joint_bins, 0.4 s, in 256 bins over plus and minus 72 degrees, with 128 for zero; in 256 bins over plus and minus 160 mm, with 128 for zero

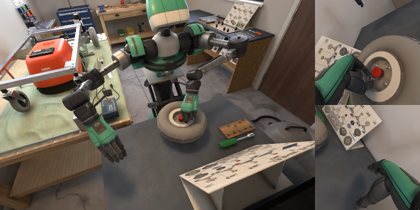R joints 76 65 -44 74 89 -78 -25, 584 -436 194, 0 0 -100, 89 46 0, 95, tips 15 -8 124, 21 102 126, 4 102 125, -12 103 122, -27 100 104. L joints 105 23 -99 103 62 -56 44, 510 -77 111, 13 7 -99, -71 70 -5, 7, tips 15 -30 125, 15 -61 125, 6 -43 73, -10 -40 65, -21 -39 59. Torso joints 231. Base. Camera 939 -349 690, -70 20 -69, 34 94 -7

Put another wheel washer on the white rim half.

128 128 128 128 128 128 128 253 128 128 128 128 128 128 128 128 128 128 128 128 128 128 128 128 128 128 128 127 128 128 13 128 128 128 128 128 128 128 128 128 128 128 128 128 128 128 128 128 128 128
